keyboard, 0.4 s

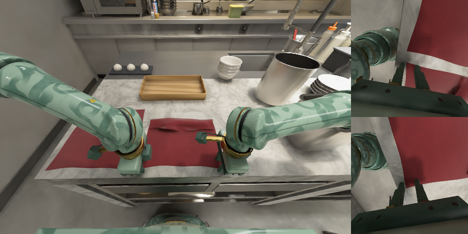R 149 404 146, 0 100 1, 2 -1 100, 27. L -111 404 145, 0 100 1, 1 -1 100, 26. Base. Head 0 49. Camera 417, 0 75 66, 100 0 0

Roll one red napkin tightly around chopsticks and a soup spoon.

R> w4 x8 L> a1 w4 x9
